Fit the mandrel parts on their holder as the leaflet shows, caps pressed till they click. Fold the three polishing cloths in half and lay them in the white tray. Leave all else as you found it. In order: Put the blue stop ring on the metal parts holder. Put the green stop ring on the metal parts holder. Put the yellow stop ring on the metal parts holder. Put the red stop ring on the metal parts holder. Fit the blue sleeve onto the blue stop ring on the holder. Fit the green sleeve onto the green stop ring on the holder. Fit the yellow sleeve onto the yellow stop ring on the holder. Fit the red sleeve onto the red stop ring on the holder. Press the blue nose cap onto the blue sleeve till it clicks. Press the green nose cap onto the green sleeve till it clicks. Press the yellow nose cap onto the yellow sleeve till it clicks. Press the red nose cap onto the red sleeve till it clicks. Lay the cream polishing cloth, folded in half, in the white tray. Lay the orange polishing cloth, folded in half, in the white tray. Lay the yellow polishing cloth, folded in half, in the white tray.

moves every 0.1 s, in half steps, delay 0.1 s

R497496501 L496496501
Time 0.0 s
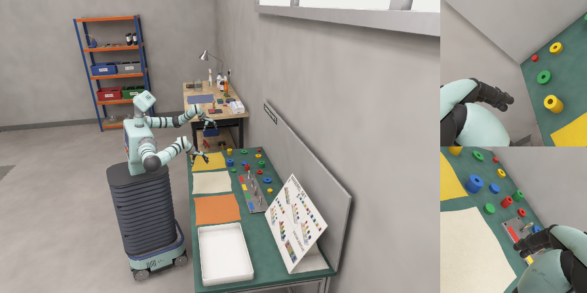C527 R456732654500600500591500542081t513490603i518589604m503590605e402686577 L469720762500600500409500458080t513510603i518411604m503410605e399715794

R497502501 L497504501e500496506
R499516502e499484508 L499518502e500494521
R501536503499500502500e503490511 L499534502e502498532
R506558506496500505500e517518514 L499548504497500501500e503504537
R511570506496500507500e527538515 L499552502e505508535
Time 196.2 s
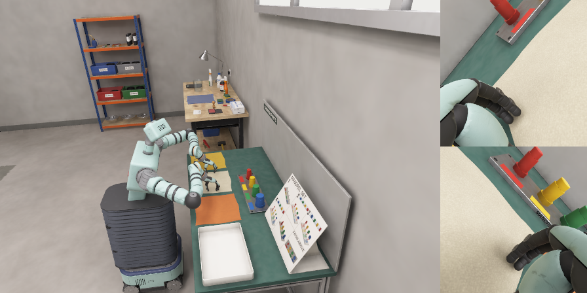C527 R474777645502600500599498510042t513512604i518566605m504567605e452740567 L469777700502600500400502490041t512488605i518434605m504434605e425732770

hold
R498500499 L498498499
L498500499
R497500501 L498502499
R497500501
R498502499 Lt501500500
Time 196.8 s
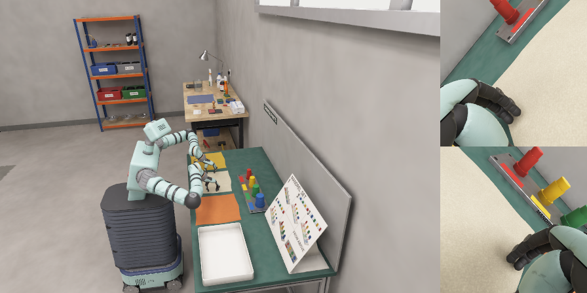C527 R474778645502600500599498510042t512512604i518566605m504567605e452740567 L469778700502600500400502490041t512488605i518434605m504434605e425732770

R498504499
L498502499t501501500
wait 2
R498502499t501505500i500495500m500495500 Lt501495500i500505500m500505500
hold
Ri500495500 Li500505500
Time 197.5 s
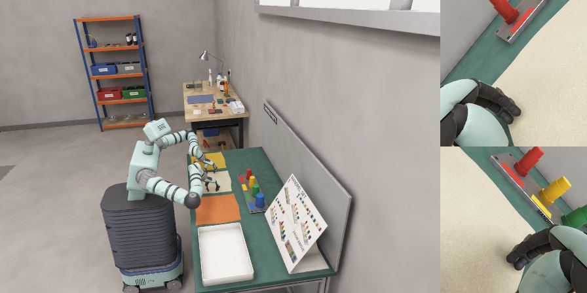C527 R474778644502600501599498510041t512513604i518566605m504566605e452741567 L469778700502600500400502490040t512487604i518434605m504434605e425732770

Ri500495500m500495500 L500500500t501495500i500505500m500505500
R500500500t500504500i500495500m500495500 Li500505500
Ri500495500 Lt501495500i500505500m500505500
R500502500t500505500i500495500m499495500 Lt501499500i500505500m500505500
Ri500495500m499495500 Li500505500m500505500
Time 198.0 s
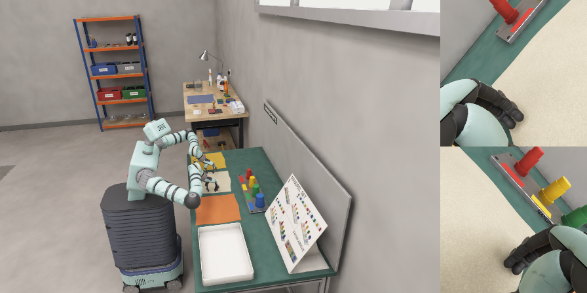C527 R474778644502600501599498510032t512514604i518557605m504559605e452741567 L469778700502600500400502490031t512486605i518443605m504442605e425732770

Rt501501500i500495500m500495500 Li500505500m500505500
Ri500495500m500495500 Li500505500m500505500
Ri500495500m500494500 Li500505500m500505500
Ri500495500m500494500 Li500505500m500505500
R498500499i500495500m500498500 Li500506500m500505500
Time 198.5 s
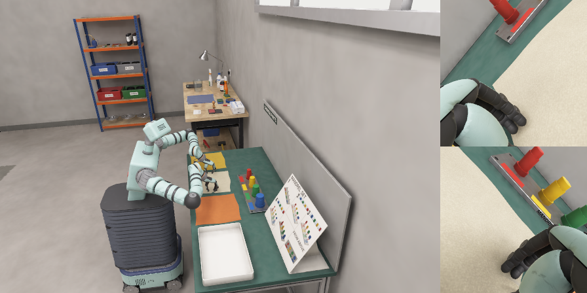C527 R474778645502600501599498510027t512513604i518550605m503554606e452741567 L469778700502600500400502490025t512487605i518450606m504449605e425732770

Ri500494500m500499499 Li500506500m500505500
R496502499i500494500m500500499 Li500506500m500505500
Ri500494499 Li500507499m500505500
R498502499i500494498 Li500507498m500505500
Rt500508499m500497499 Lm500505500
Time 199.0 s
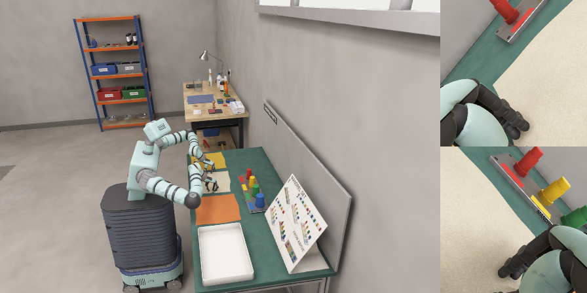C527 R474778645502600500599498510021t513515604i518543606m503553605e452741567 L469778700502600500400502490018t512487605i518457606m504456605e425732770

R498502499t501520496i499491496m500493498 Lt501490499i499503499m500502499
Rt503530491i498486492m501490496 Lt502478496i498509496m500506497
R500504500t503531490i498485492m501490496 Lt503468491i497515492m500509495
Ri498488493m500492497 Lt503467488i497516490m501510494
Rt504520492i498487493 Lt503476490m501508496
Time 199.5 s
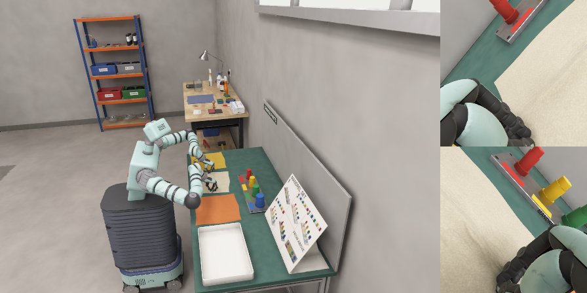C527 R474778645502600501599498510000t512529602i517534602m504545602e452741567 L469778700502600500400502490000t513473603i517466602m504463603e425732770

Rt505520492i498486491m500495499 L498500499t504477490
R498498499t505521491m501494499 L498496499
Rt506521491m501493499 L498496499t505477490
R498498499t506522491m500493498
Rt506522490i498488492m500493497
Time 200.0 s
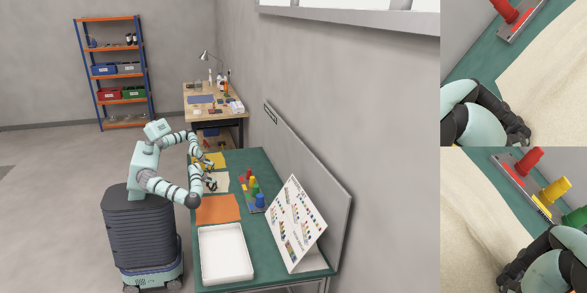C527 R474778645502600500599498510000t510531602i517533602m504542603e452741567 L469778700502600500400502490000t511469602i517465603m504466603e425732770

Rt506523490m500492497
R498498499 L498496499
R498492499 L498490499
R496486501t506523489 L498484499
R496480501 L498480499
R498476499t506524489 L496478499
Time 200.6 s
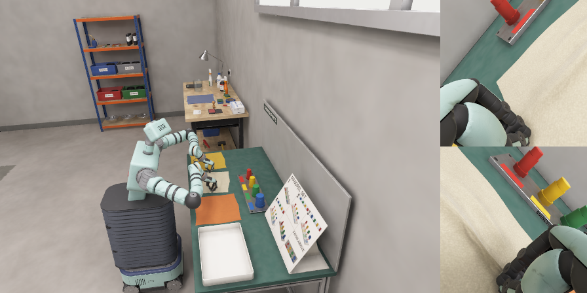C527 R474777645502600500599498510000t510531603i517533602m505542604e452740567 L469777700502600500400502491000t511468602i517465603m504466603e425731770

R498476499 L496476499i498512493m500503497
R498480499 L498480499t503486494i499506497m500499499
R498488499 L498488499t502494497i500501499m499497500
Lt500502500i501496501m498495502
R497496501 Lt500504501i502497501
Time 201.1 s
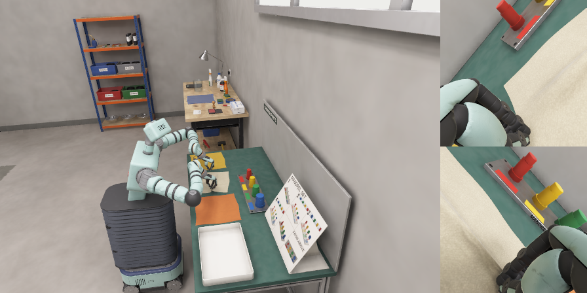C527 R474773645502600500599498510000t510532603i517533602m505542604e453736567 L469772700502600500400502490000t512468602i517463604m504463603e425728770

Li501497501
Li500498501
Lt500506502i500491503m501502498
Lt500517503i500477504m501508486
Lt500530502i498466502m502508470
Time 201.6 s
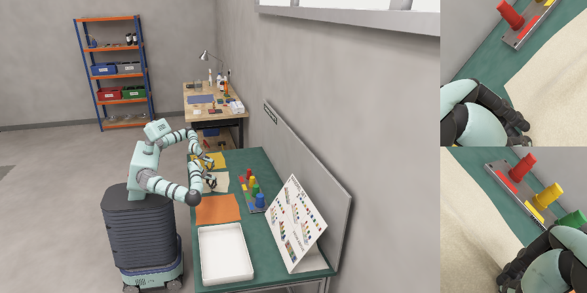C527 R474772645502600500599498510000t510532603i517533602m505542604e453736568 L469772700502600500400502490004t512474604i519455606m503460604e425728770

Lt501533499i497463498m501502463
Lt501524497i496476497m501497474
Lt501513497i495484496
Li497492497
Li498495498m500499497
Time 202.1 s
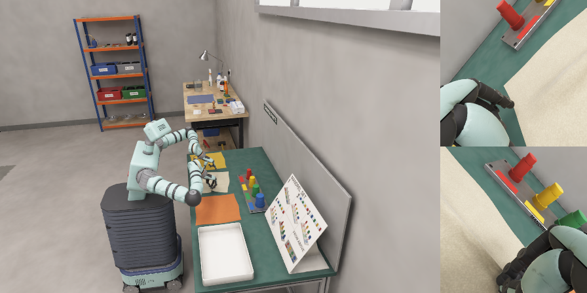C527 R474772645502600500599498510000t510532603i517533602m505542604e453736568 L469772700502600500400502490057t512509604i514415605m505465565e425728770

Lt500499500i499501500
L498498499t500493501i499507500m500499498
L498502499t500488501i500511500
L498504499500502500500t500493502i500504501
L498506499t500499500i500498500
L500508500500502500500t500497500i500503500
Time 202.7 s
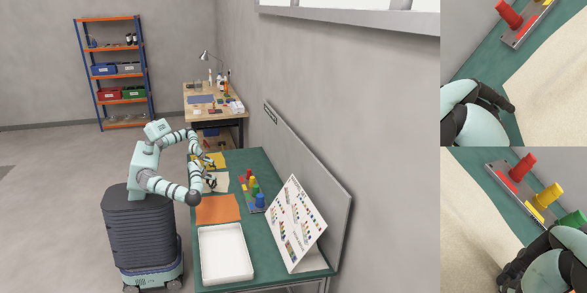C527 R474772645502600500599498510000t510532603i517533602m505542604e453736568 L469773700502600500400502491046t513501605i513421606m505464562e425729770

L500510500500502500500t500499499i500501499
L498510499500502500500t500497499i500502499
L498508499500502500500t500497500i500502500
L498506499500502500500t500491501i500509501m500500499
L498502499500502500500t500499500i500501500m500499500
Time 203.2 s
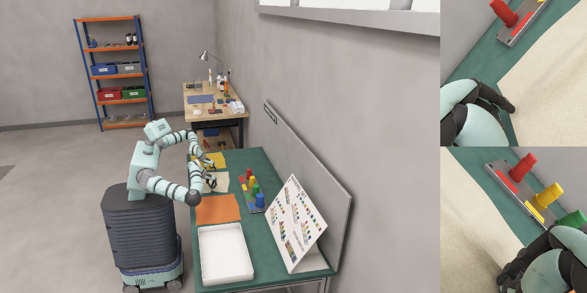C527 R474772645502600500599498510000t510532603i517533602m505542604e453736568 L469776700502600500400502493041t513498604i513424606m505464562e425731770

L498500499t500494500i500505500m500500499
Lt501485499i501514499m500500498
Lt500502500i500498500m500500501
Lt500505500m500500501
hold
